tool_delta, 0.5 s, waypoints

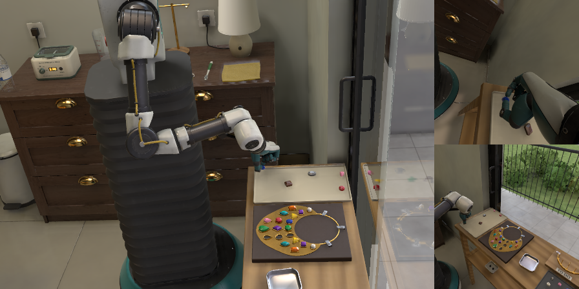R 44 1062 1476, 1 100 0, 49 0 87, 2, tips 18 34 106, 19 58 107, 7 44 70, -10 40 62, -21 39 55. Base. Camera 1086, -6 54 84, 99 10 0

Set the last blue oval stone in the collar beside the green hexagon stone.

R456442489500500573498t500503499i500496499m500500495r500501497l500502497 B500500500
